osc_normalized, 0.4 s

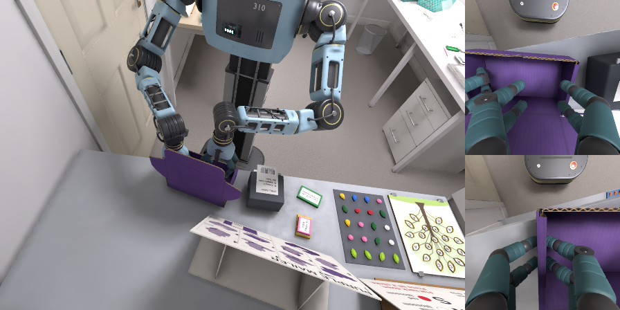R 462 -99 814, 0 0 -100, 0 100 0, 3, tips 19 -11 128, 19 8 128, -19 8 128, -19 -11 128. L 449 54 887, 9 0 -100, -6 100 0, 52, tips 18 35 132, 19 -34 132, -19 -34 131, -19 33 131. Base. Camera 880 176 1582, -58 -11 -81, -32 94 10

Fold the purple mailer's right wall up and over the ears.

[0.102, 0.039, -0.001, 0.008, 0.001, 0.091, 1.00, 0.000, -0.067, 0.036, 0.000, 0.106, 0.068, 0.000, 0.106, 0.069, 0.000, -0.118, 0.081, 0.024, 0.563, 0.003, -0.001, 0.087, -0.062, -0.78, 0.000, 0.066, 0.000, 0.000, -0.068, 0.000, 0.000, -0.067, 0.000, 0.000, 0.067, 0.000, 0.000, 0.000, 0.000]
